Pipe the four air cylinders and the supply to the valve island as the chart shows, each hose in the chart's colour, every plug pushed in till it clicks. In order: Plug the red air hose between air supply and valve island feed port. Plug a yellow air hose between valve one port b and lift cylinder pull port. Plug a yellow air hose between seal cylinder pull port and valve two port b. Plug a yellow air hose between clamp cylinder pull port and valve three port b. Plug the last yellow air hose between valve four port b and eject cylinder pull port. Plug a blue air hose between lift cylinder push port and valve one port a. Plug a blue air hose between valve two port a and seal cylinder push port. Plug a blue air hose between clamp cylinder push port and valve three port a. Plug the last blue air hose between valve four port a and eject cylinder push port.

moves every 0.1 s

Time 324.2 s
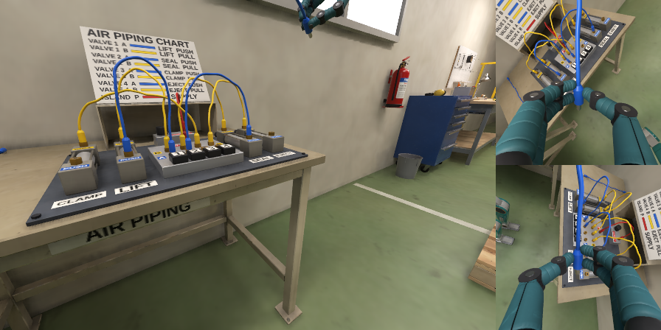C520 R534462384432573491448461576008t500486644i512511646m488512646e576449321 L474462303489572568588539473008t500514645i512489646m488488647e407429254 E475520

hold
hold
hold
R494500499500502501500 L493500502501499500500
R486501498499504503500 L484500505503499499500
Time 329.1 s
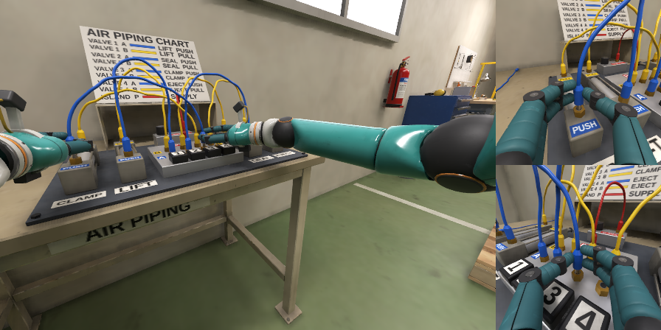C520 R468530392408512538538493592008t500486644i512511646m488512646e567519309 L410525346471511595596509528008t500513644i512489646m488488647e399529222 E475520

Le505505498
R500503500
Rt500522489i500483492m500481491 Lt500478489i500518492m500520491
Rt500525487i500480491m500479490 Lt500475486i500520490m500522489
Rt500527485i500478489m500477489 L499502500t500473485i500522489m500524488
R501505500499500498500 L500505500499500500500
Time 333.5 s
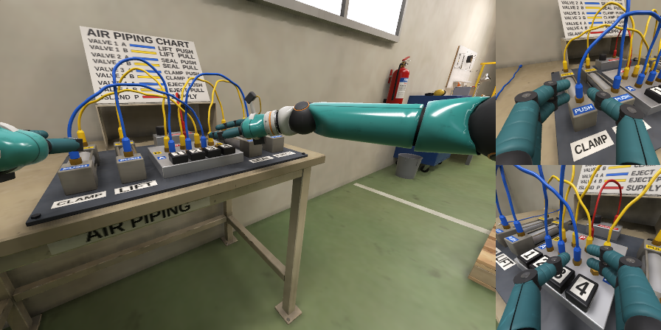C520 R479526388410522538538493592024t500479645i512520646m488520647e581511311 L413521335472516594596509527025t500521645i512480646m488480646e396530216 E475520

R522470490501499499500 L506469475499500501500e486491492
R514463489503497496500 L503463478497502503500e480481498
R504457487505496494500 L499459482494504506500e475470503
R495453486507495492500e512448511 L496456486492505508500e471460507
R490451485509495490500e506446511 L495454488490506510500
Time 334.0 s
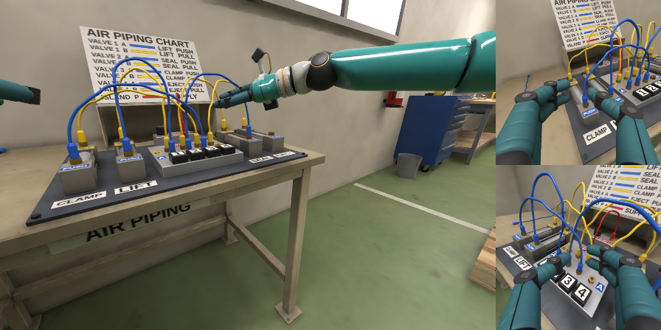C520 R483504381411528536531480593024t500479645i512520646m488520647e594490314 L413500325475523594596521520025t500521645i512480646m488480646e385517215 E475520

R489450485510495489500e501452509 L494454488489506510500
R488450485509494489500e497459507 L494454488489506510500
R488450486509494489500 L494453489489507510500
R489449486509495490500 L494453489489507510500
R489451486509495490500 L494454488490506510500
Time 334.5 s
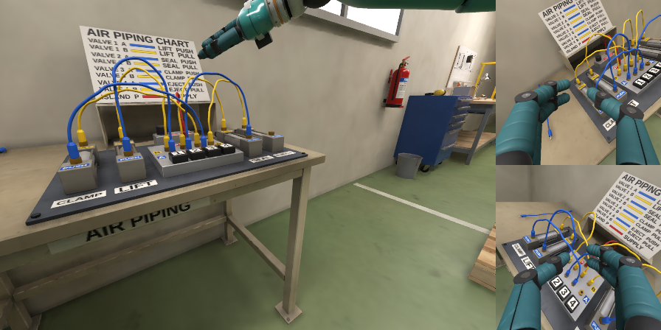C520 R477477373414539534517460590024t500479645i512520646m488520647e592469317 L410475318481537591591542502025t500521645i512480646m488480646e373490219 E475520

R489453487509495490500 L494456489490506510500
R491462489508496492500 L495465492492505508500
R494474492505497494500 L497476494494504505500
R497488496502498497500 L499489497
hold
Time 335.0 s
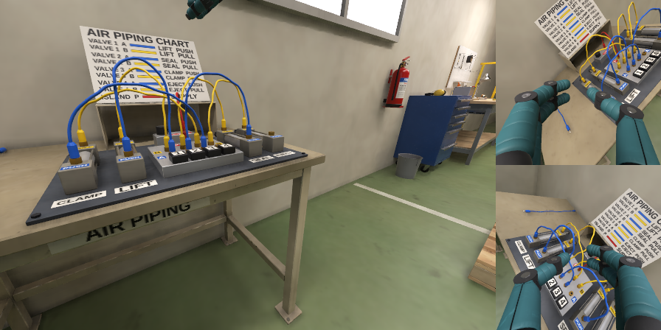C520 R474462369417545533507450586024t500479645i512520646m488520647e586460320 L408462315483545588586551491025t500521645i512480646m488480646e371474220 E475520

hold
hold
L500500500
R500500500
R499500501
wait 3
B502500503
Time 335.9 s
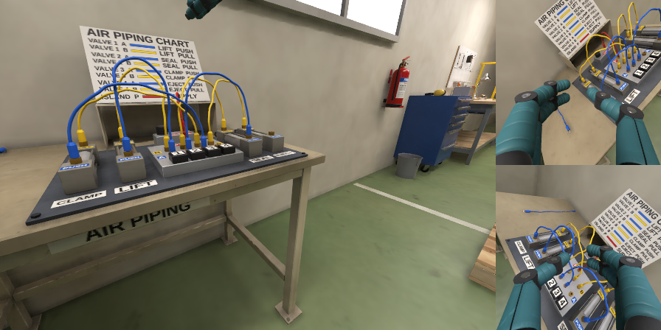C520 R473462369417545533507450586024t500479645i512520646m488520647e586460320 L408462315483545588586551491025t500521645i512480646m488480646e371475220 E475520

B507500509
B514501519
B522501529
B529502539
B536502549
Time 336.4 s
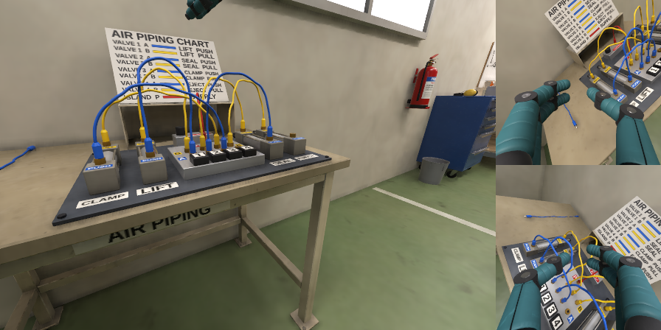C520 R473462369417545533507450586024t500479645i512520646m488520647e583460323 L408462315483544588586551491025t500521645i512480646m488480646e370475220 E475520

B541503557
B546504563
B550504568
B553505574
B556505578
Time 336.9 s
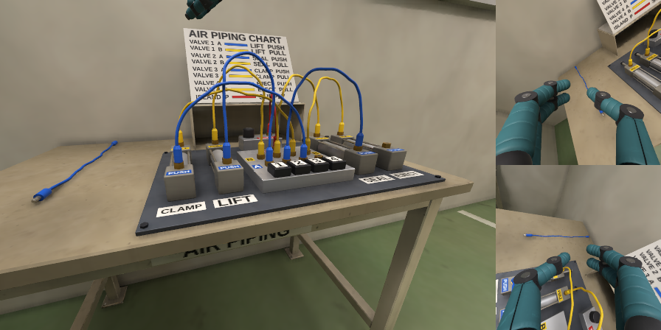C520 R473462369417545533507450586024t500479645i512520646m488520647e585460320 L408462315483544588586551491025t500521645i512480646m488480646e371475220 E475520

B558506580
B559506581
B558506581
B557505579
B555505576
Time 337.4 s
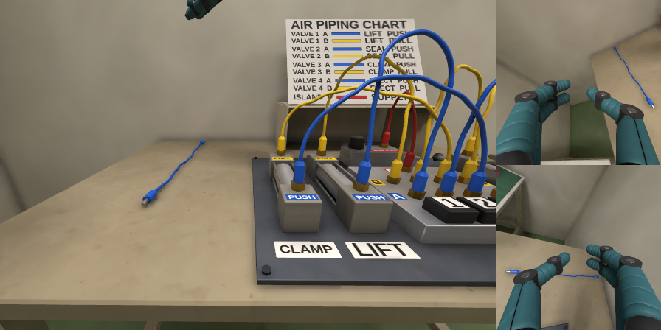C520 R473462369417545533507450586024t500479645i512520646m488520647e586460320 L408462315483545588586551491025t500521645i512480646m488480646e371475220 E475520

B552505572
B548504566
B543504560
B538503553
B532502544
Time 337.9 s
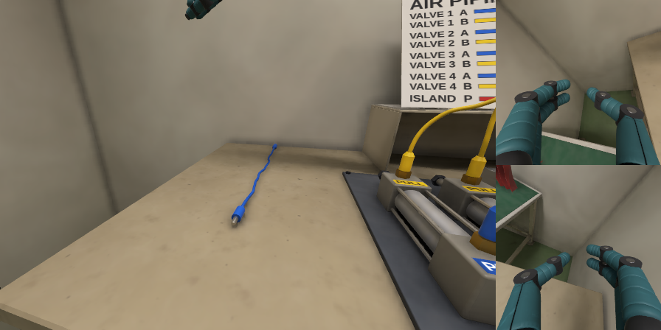C520 R473462369417545533507450586024t500479645i512520646m488520647e586460319 L408462315483545588586551491025t500521645i512480646m488480646e371475220 E475520

B525501534
B517501524
B510500515
hold
hold
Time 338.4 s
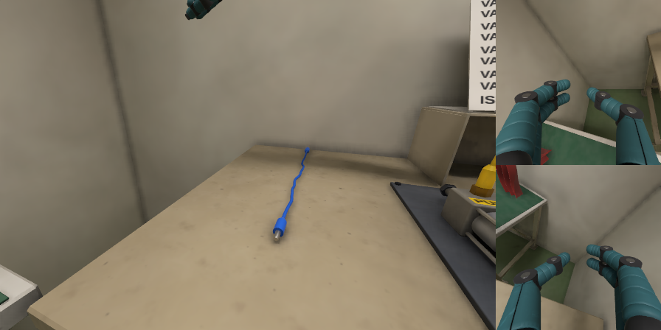C520 R473462369417545533507450586024t500479645i512520646m488520647e586460320 L408462315483545588586551491025t500521645i512480646m488480646e371475220 E475520

hold
hold
hold
hold
hold
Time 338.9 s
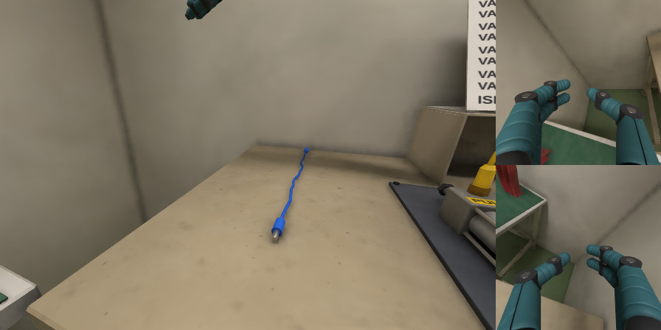C520 R473462369417545533507450586024t500479645i512520646m488520647e586460320 L408462315483545588586551491025t500521645i512480646m488480646e371475220 E475520

R505504501500498498500 L507504500498500500500
R510509503501496495500 L515509501496500499500
R518515507501494492500 L528516502492500498500
R524521508502491489500 L538522502489499497500
R528525510502489487500 L545526502487499497500
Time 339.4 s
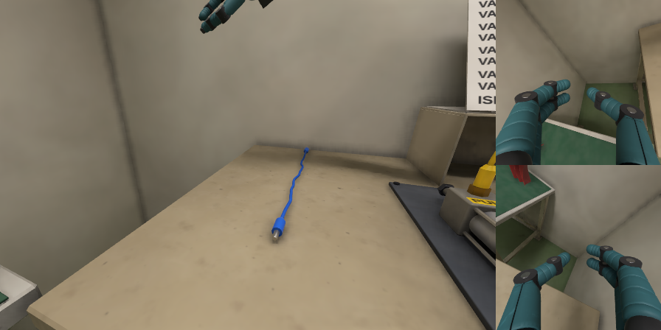C520 R481468371420554526493448585024t500479645i512520646m488520647e588462319 L419469315484554583587547486025t500521645i512480646m488480646e375475231 E475520

R529527510502488486500 L547528502486499497500e524496542
R529527510502488485500 L548527502486500497500e523485536
R530527510502488485500 L548527502486500497500e523476532
R529527510502488485500 L548528501486499496500e524475529
R529528510502488485500 L548529501486499496500e529484531
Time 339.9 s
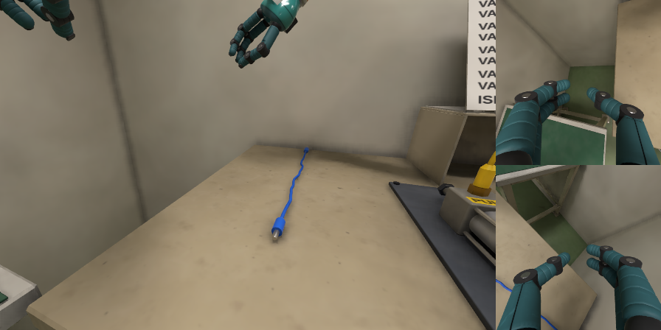C520 R497483376433573512461452579024t500479645i512520646m488520647e587463320 L445484315486574566590538477025t500521645i512480646m488480646e388467250 E475520

R529527510502488485500 L548528502486500496500e532487530
R530528510502488485500 L547529503485500497500e534494529
R529527509502488485500 L547527503486500497500
R529528509502489485500 L548529502486500496500
R529528510502489485500 L548529502486500496500
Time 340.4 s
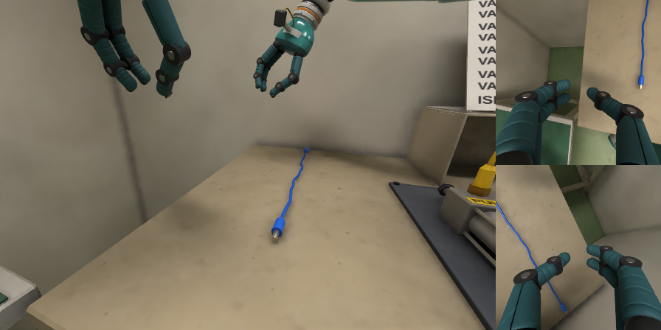C520 R512497380451587502436462567024t500479645i512520646m488520647e583464321 L468498316489588546591527470025t500521645i512480646m488480646e408466266 E475520

R528527510503488485500 L547528502486499497500
R528528509503488485500 L547528502487499497500
R529528509502488485500 L548529502487500496500
R529528509502488485500 L547529503487500496500
R528529509502489486500 L546529503486499497500e546510508
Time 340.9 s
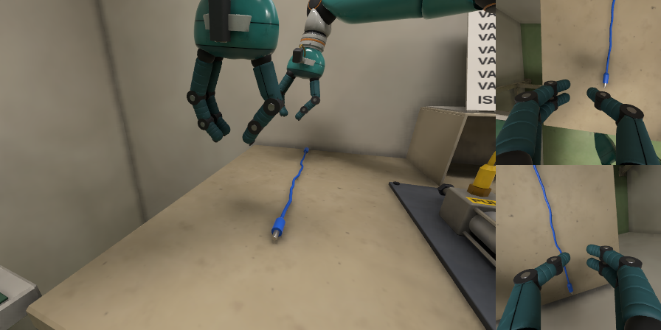C520 R530514386479598497413483547024t500479645i512520646m488520647e578467323 L496515317495598519593512466025t500521645i512480646m488480646e432473275 E475520

R525531508503490487500 L541531501487499498500
R521533508505492488500e500506500 L532533499489500498500
R514534507506495491500 L519535497490500499500
R507534507506497495500 L508535496491500501500
R503528505505499497500 L502528496494500502500
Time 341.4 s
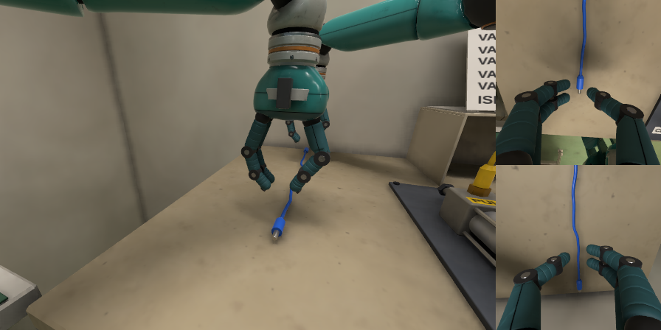C520 R540532390498600504406496534024t500479645i512520646m488520647e578472323 L511533315496600498594503465025t500521645i512480646m488480646e451481276 E475520

R501518503504500498500 L500518497497500501500
R500508501 L499508499
R500503500501500500500 L499503499500500500500
hold
L500500500
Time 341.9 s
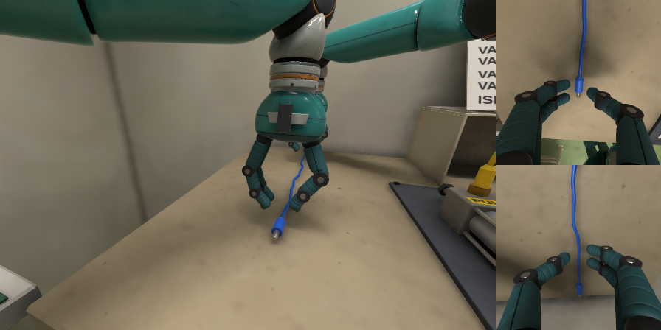C520 R540537391499600508406497534024t500479645i512520646m488520647e579474323 L511538314495600495594503465025t500521645i512480646m488480646e452483275 E475520

hold
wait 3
R501500499
L501500500
hold
hold
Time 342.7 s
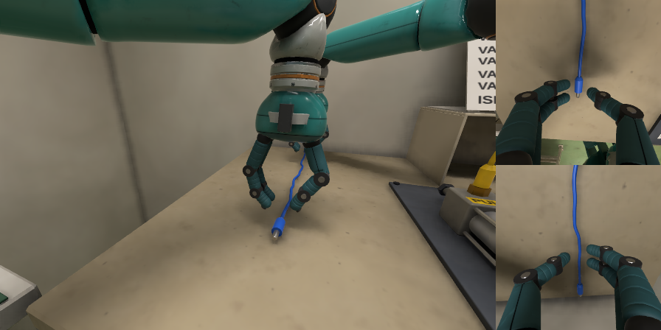C520 R540537391499600508406497534024t500479645i512520646m488520647e579474323 L511538314495600495594503465025t500521645i512480646m488480646e452483275 E475520

hold
L500508499
L500516499
L500518499499500500500
L500515500
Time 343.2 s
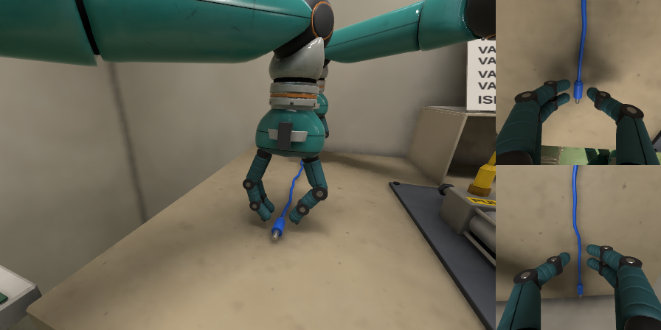C520 R540537391499600508406497534024t500479645i512520646m488520647e579474323 L511543314495600494594503465025t500521645i512480646m488480646e452486275 E475520

L500513500
L500510500
hold
L499502500
Lt500498500i500502500m500502500
Lt500495499i500504499m500504499
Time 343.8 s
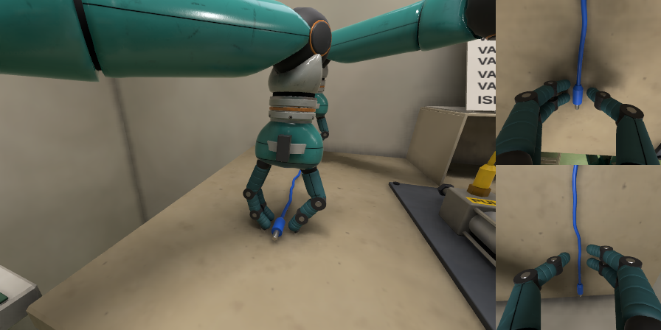C520 R540537391499600508406497534024t500479645i512520646m488520647e579474323 L511547314495600494594503465023t500521645i512481646m488481646e453488274 E475520

Lt500489497i500508498m500508498
Lt500481492i500515495m500515495
Lt500474486i500521491m500521491
Lt500478488m500520491
Lt500483492i500515494m500516494
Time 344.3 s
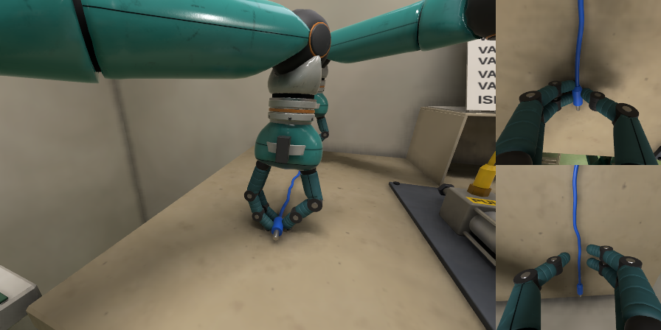C520 R540537391499600507406497534024t500479645i512520646m488520647e579474323 L511547314495600494594503465008t500512642i512487644m488486645e452488274 E475520

Lt500486494i500512496m500513495
hold
hold
hold
Lt500490496i500508497m500509497
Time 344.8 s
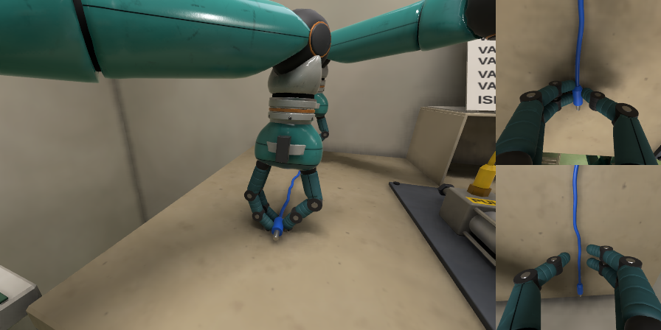C520 R540537391499600508406497534024t500479645i512520646m488520647e579474323 L511547314495600494594503465009t500512643i512488645m488486645e452488274 E475520

L500500500t500499500i500501500m500502500
Lt500506502i500495501m500497501
L500500500t500506502i500494502m500496501
Lt500506502i500494502m500496501
Lt500505502i500495502
Lt500505501m500499500
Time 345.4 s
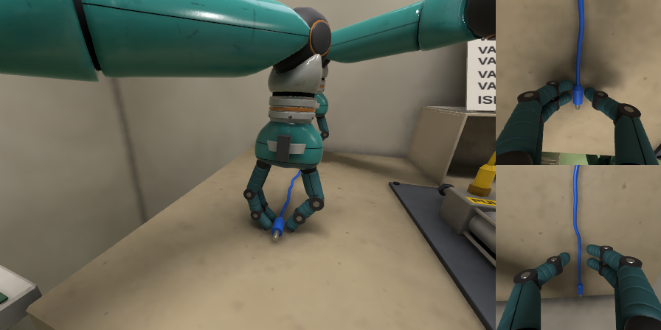C520 R540537391499600508406497534024t500479645i512520646m488520647e579474323 L511547314495600494594503465019t500519645i512483647m488482647e452488274 E475520

L500501500t500504501i500496501
Lt500498501i500503501m500504500
Lt500496500i500505500m500505500
Lt500495500
Lt500494499i500507499m500505500
Lt500495500i500506500m500505500
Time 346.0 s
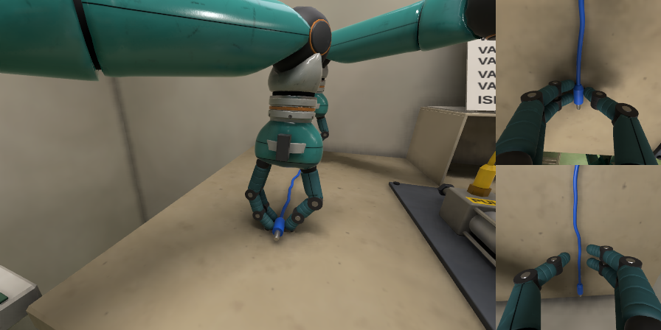C520 R540537391499600508406497534024t500479645i512520646m488520647e579474323 L511547314495600494594503465013t500516646i512486647m488486647e452488274 E475520

Lt500500499i500505500m500500499
Lt500489495i500508496m500508496
Lt500478489i500515492m500517492
Lt500470483i500521488m500523489
Li500522489
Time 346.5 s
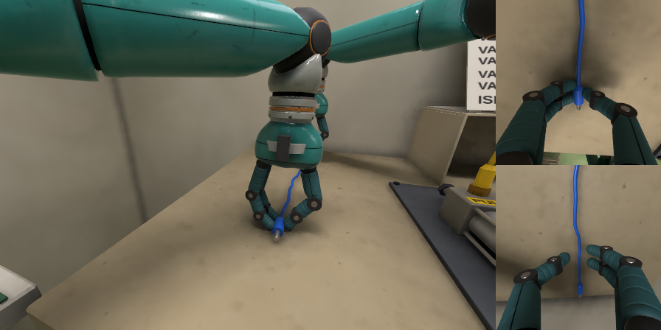C520 R540537391499600507406497534024t500479645i512520646m488520647e579474323 L511547314495600494594503465008t500514645i512489646m488487646e453488274 E475520

Lt500477488i500517492m500518492
Lt500481491i500515494m500516494
hold
L500500499t500479490i500516493m500517493
L499495497t500476487i500518491m500520491
L498491493t500477488m500519492
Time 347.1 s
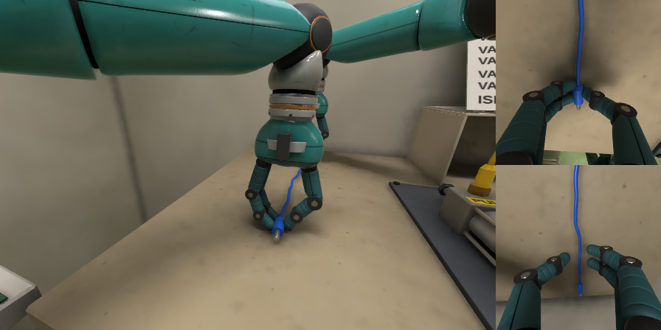C520 R540537391499600507406497534024t500479645i512520646m488520647e579474322 L511546313495600494594503465008t500513645i512489646m488487646e452488274 E475520

L494492483t500480490i500515493m500516493e483498501
L490496472
L487499467
L487500466t500478488i500518492m500519492
L488500466t500475486i500520490m500521490
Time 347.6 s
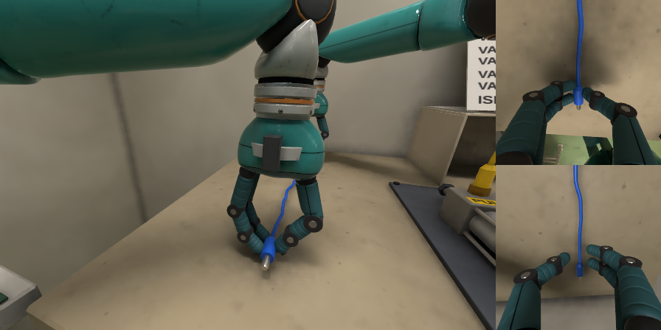C520 R540537391499600508406497534024t500479645i512520646m488520647e579474323 L505544297495600495594503465008t500513645i512489646m488487646e439491273 E475520

L488500467t500473484i500522489m500523489
L489500471
L491500477
L496500487t500475486i500520490m500521490
L499500496t500481491i500516493m500516493
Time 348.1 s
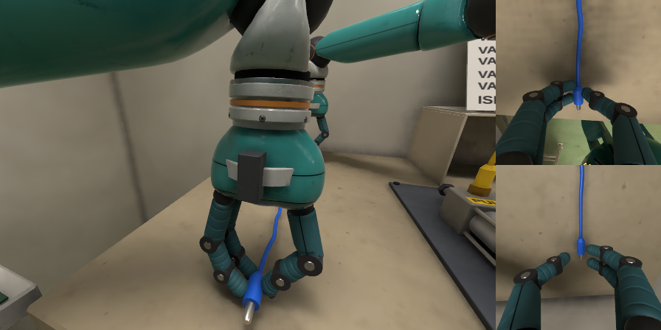C520 R540537391499600508406497534024t500479645i512520646m488520647e579474323 L501544286495600495594503465008t500513644i512489646m488487646e431494271 E475520

Li500515493
hold
hold
R497508499500502500500
R494516499500503500500
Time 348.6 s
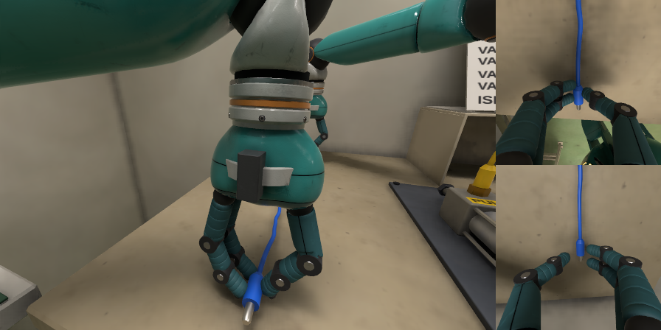C520 R540538391499600508406497535024t500479645i512520646m488520647e579474323 L500544286495600494594503465008t500513645i512489646m488487646e431494271 E475520

R494518499500502500500
R496516500
R499513499
R500510499
R500505500
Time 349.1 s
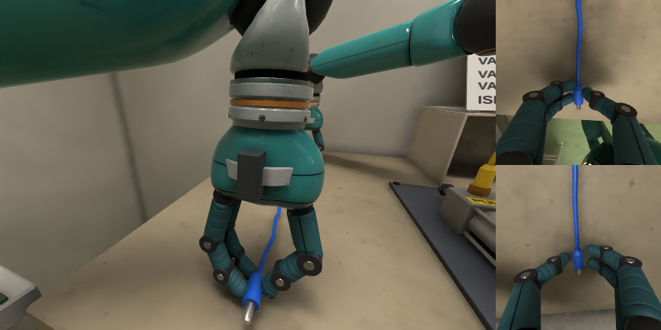C520 R538546390500600508407497537024t500479645i512520646m488520647e577478323 L500544286495600494594503465008t500513645i512489646m488487646e431494271 E475520

hold
hold
Rt500504500i500495500m500495500
hold
Rm500495500
Rt500504500i500495500m500495500
